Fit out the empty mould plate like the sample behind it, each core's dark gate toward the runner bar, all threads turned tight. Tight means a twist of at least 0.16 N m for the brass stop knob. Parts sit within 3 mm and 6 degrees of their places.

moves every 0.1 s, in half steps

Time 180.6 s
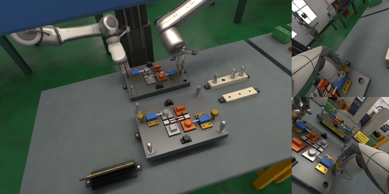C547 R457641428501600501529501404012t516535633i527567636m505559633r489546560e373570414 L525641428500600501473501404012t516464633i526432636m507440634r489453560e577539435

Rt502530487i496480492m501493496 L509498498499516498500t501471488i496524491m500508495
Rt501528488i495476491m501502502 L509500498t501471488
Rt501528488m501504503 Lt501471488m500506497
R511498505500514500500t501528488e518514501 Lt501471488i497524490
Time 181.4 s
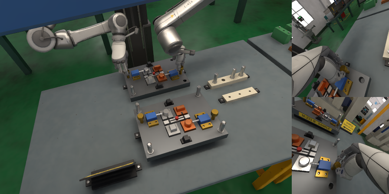C547 R456641429500600501488501401009t516537633i528568636m507554631r489546560e380583420 L525641428500600501466501406011t516464633i525432636m506441633r489453560e575539434

Rt503528488 Lt500470488m500505498
R514498502t503528488i496481493m499498499 Lt500471488
Rt503528488m499500500 Lt500471488m500504498
Rt502528488i496480493 Lt499482494i499515495m500503499
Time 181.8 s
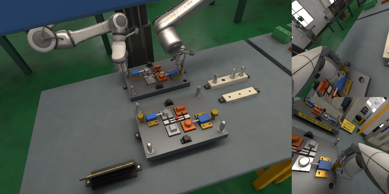C547 R456641429500600501488500401007t516537633i528569636m506552630r489546560e380583420 L525641428500600501466501406012t516465633i525432636m506441633r489453560e575539435

Rt502528488 Lt500497499i500503499m500500499
Rt502528488 Lt500501500i500499500m500499500
Rt502527488
Rt502527488m500501501 Li499500500m500498500
Rt502527488 Lt500501500i499500500
Rt502527488 Lt499504500i499496500m501494501
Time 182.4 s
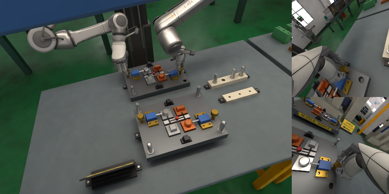C547 R456641429500600500488500401008t516537633i527569636m506552630r489546560e380584420 L525641428500600501466501406016t516467634i524429637m506440633r489453560e575539435

Rt501527488 Lt499508500i500493499m501485502r500502504
Rt501527488 Lt498510500i501490498m502480502r500501505
Rt501527488 Li501494499m501480501r500501506
Rt503527488i496481493m500497498 Li501498500m500493501r500501506
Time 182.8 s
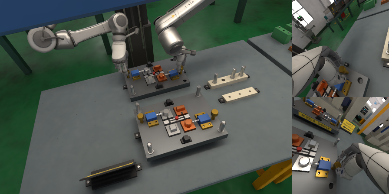C547 R456641429499600501488500401008t516537633i527569636m506552630r489546560e380583420 L526641428501600501466501406041t514477634i525420635m507419635r489455566e576539435

Rt503527488 Lm500500501r500501505
Rt503527488m500498498 Lr500502504
Rt503527488m500501500 L504498501m500502500
Rt503527488
Rt503527488
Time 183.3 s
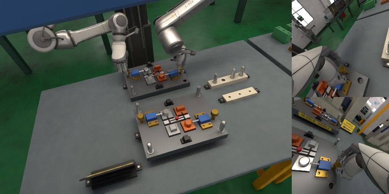C547 R456641429500600501488500401007t516537633i527569636m506551629r489546560e380583421 L526641427501600501466501406040t514478634i526421635m507421636r489457571e576539435

Rt503527488 L501498502
Rt503527488
Rt503527488 L501494502
Rt503527488m500501501 L504488501
Rt503527488 L504482501
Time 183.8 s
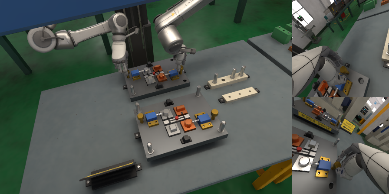C547 R456641429500600501488500401007t516537633i527569636m506551629r489546560e380583421 L526639428501600501466501406040t514478634i526421635m507421636r489457571e576538435

Rt503527488i496480493 L504476501
Rt503527488 L501476502
Rt503528488 L501486502
Rt503528488
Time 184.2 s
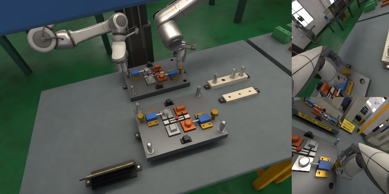C547 R456641429500600500488500401007t517537633i528569636m506551629r489546560e380583421 L526635428501600500466501406040t514478634i526421635m507421636r489457571e577535435

Rt503528488
Rt503528488
Rt503528488
Rt503528488
Rt503528488i495480493 L506502502
Rt503528488 L508502502
Rt503528488
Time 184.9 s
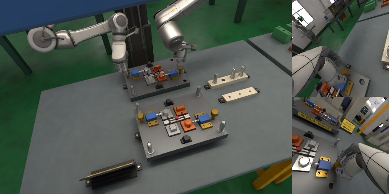C547 R456641429500600500488500401007t516537633i528569636m506551629r489546560e380584421 L527635428501600501466501406040t514478634i526421635m507421636r489457571e577535435

Rt503528488
Rt503528488
Rt503528488
Rt503528488 Lt500500501i500498501m500501499
Rt503528488 Lt499507502i499490502m499511494
Rt503528488 Lt497519502i496478502m498524477
Rt503528488 Lt496526500i494476500m499530456
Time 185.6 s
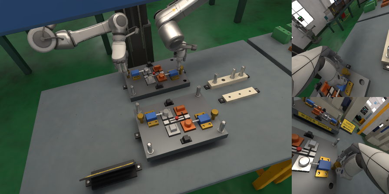C547 R456641429500600500488500401007t516537633i528569636m506551629r489546560e380584421 L527635428501600501466501406051t512490636i523405638m505440620r489457571e577535435

Rt503528488 Lt496524498i492478497m501520457
Rt503528488m500501501 Lt498516497i494488496
Rt503528488 Lt499507498m501500487
Rt503528488 Lm500500494
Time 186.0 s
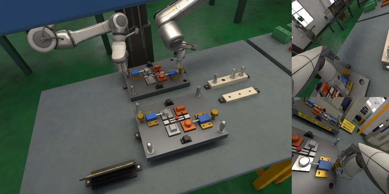C547 R456641429500600500488500401007t516537633i528569636m506552630r489546560e380584421 L527635428501600501466501406071t509510633i516392636m507453583r489457571e577535435

Rt503528488 Lm500500496
Rt501515495i497490497 L508500502500498500500t501496501i500501500
Rt500501500i500499500 L516498501500496500500t501492501i500504500
R515496500t500499500i500501500 L532498499499490502500t502490501i500506500
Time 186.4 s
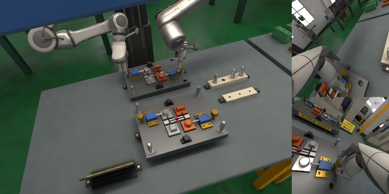C547 R457641429500600501488501401010t516535633i527570636m506552630r489546560e380584421 L529635427501600501468501405062t510504634i516399637m506453580r489457571e578535435

Rm500501500 L547498497499486502500t502489500i500504499
Rt500501499i500501500m500502500 L560496495500482500500t502491500i500501498
Rt500501499m500503500 L571496493500476500500t502491500e540488526
R510496501t500497499i500505499m500508501r500500501 L579496492500474500500t502491500i500502499e545484532
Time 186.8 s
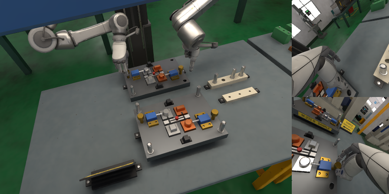C547 R457641429500600501487501401012t516534633i528571636m505552629r489546560e380584421 L540635426500600501481501402050t511494634i516402636m506453580r489457571e587533441

Rt499492500i499508499m501521504r500498505 L586494490500472500500t502490500i500506500e548486537
R511490499t498487501i498510499m501524505r500497507 L588494490500472500500t502490500i500510500e545490538
R509478498t498491501i498506500m502532506r500497507 L586496490500472500500t502490500i500510500e543492539
R501468496500496500500t499496501i499501500m502518503r500499506 L586498490498472499500t502492500i500510500e534494533
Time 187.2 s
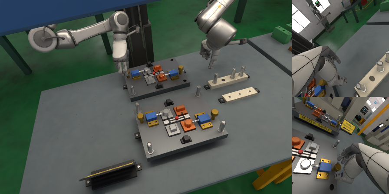C547 R458639428500600501488501401042t514523633i526581635m507581635r489543567e381583420 L561634423500600501505501400031t514480634i517413636m506453580r489457571e598530450

R488458490500490500500i500498500m501504501r500500504 L586498492499470498500t501493500i500509500
R472458475500478500500m500495500 L584496491501470498500t500501500i500505500
R452468457498464499500m499494500r500500502e415396475 L584496491500472500500t500499500i500506499
R438476440498454499500r500500501e390362485 L582498490500474500500t500502500i500502500
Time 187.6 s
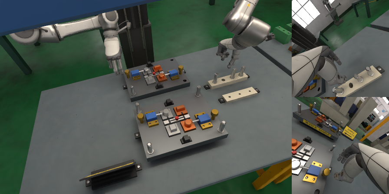C547 R451631421500600500508500400040t514523634i526579635m507579635r489543571e371570416 L580634421500600501527501404024t514478634i517421635m506453580r489457571e605529457

R428478431501448498500 L578498491499474498500t500492498i500510498m500500499r500500499
R425476428502444499500 L571498492499476498500t500499500i499501500m500499500r500500501
R425476430501444498500 L562500495501478498500t500498500i500503500
R425476428501444498500e424368553 L549500497500484500500t500489498i501511498m500500499r500499499e499508502
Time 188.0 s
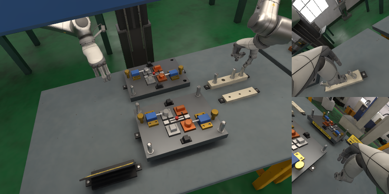C547 R435627405500600500547501412040t514523634i526579635m507579635r489543571e347538422 L595634419500600501544501410020t514475634i516424635m507453580r489457572e607531462

R425478428501444498500e446386549 L532500497498490499500t500501500i500500501m500500501r500499500e498504499
R428478431501446498500 L520500497499494498500t500502500i500497500r499500500e497504497
R436480440501452498500 Lt499506501i499493501r500501501
R449484452501464498500
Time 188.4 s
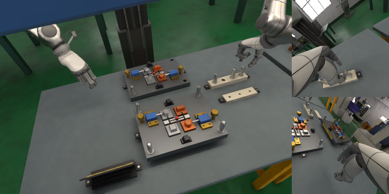C547 R422623392500600501575500433040t514523634i526579635m507579635r489543571e338518431 L599634418501600501547501412019t515474634i517424635m507453580r489456571e608531462

R467488470500476500500
R484492485498488499500
R493496494
R498498501500500500500
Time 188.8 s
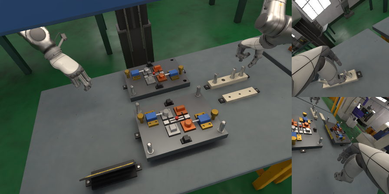C547 R418621387500600500582500442040t514523634i526579635m507579635r489543571e337515432 L599634418501600501547500412020t514475634i516424635m507453580r489457571e608531462

hold
R501500502
hold
hold
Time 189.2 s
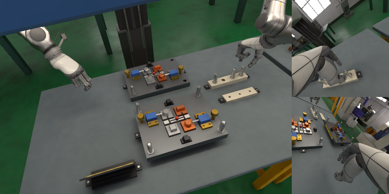C547 R418621387500600500582500442040t514523634i526579635m507579635r489543571e337515432 L599634418501600501547500412020t514475634i516424635m507453580r489457571e608531462

R502500501 L499498502
hold
R501498502 L498498501
hold
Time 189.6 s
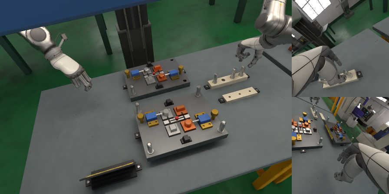C547 R418622387500600500582500442040t514523634i526579635m507579635r489543571e338515432 L598634418501600501547500412020t514475634i516424635m507453580r489457571e608531462

hold
L501508502499500502500t500499500i500502500
L499520502t501495500i500505500
L499528502498500501500
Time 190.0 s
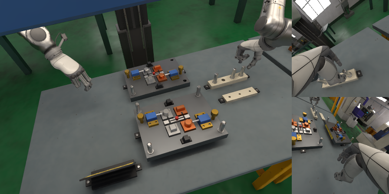C547 R418621387500600500582500442040t514523634i526579635m507579635r489543571e338515432 L598637418500600501547501412016t515472634i517427636m507453580r489457571e607533461

L499530502i500505500
L499524502t501497500i500505500
L501514504i500505500
L499506502t500497501i500505500
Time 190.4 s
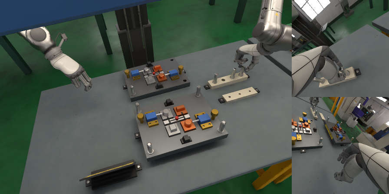C547 R418621387500600500582500442040t514523634i526579635m507579635r489543571e338515432 L598642418500600500547500412010t515469634i517432636m507453580r489457571e606537461

L499500502t500497501i500505500
Lt500496500i500505500
Lt501494500i501506500
Lt501494500i500502500
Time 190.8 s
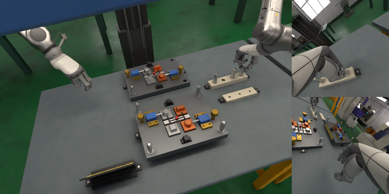C547 R418621387500600500582500442040t514523634i526579635m507579635r489543571e338515432 L598642418500600500547500412005t516466635i517436636m507453580r489457571e606537461

Lt500493498i501508497m500500499
Lt502481493i504520492m500500497r500500497
L499494502t503470487i506531485
L499486502t504467485i506532483m500500496r500500497
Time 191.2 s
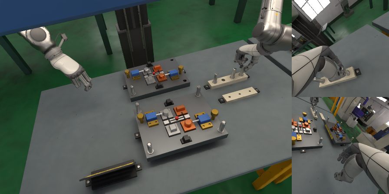C547 R418622387500600500582500442040t514523634i526579635m507579635r489543571e338515432 L598641418500600500547500412002t516463634i518438636m507453578r489457569e606537461

L501476502t504467485i505534482m500500497r500500497
L501470504t504468486i506533483m500500497r500500497e502478499
L496468505t504468485m500500497r500500497
L490470505t504468485m500500497r500499497
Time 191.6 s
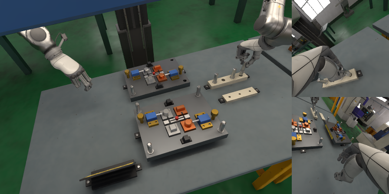C547 R418621387500600500582500442040t514523634i526579635m507579635r489543571e338515432 L598635418500600500547500412002t516463634i517438635m507452574r489457565e608532462

L475474516t504468485m500500497r500499497
L457478527t504468486m500500497r500499497
L433486537t504468486m500500497r500499497
L416494546t504468486m500500497e505486506
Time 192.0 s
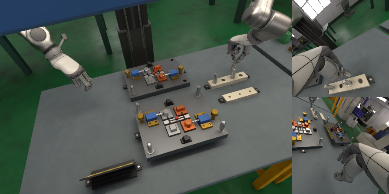C547 R418621387500600500582500442040t514523634i526579635m507579635r489543571e338515432 L586632424500600499547499412002t516463634i517438635m507452570r489455562e610528465

L406498550501500502500t504468485m500500497r500499499e499490498
L404498551t504468486m500499498r500498499
L401500553t504468486
L403500553t504468486
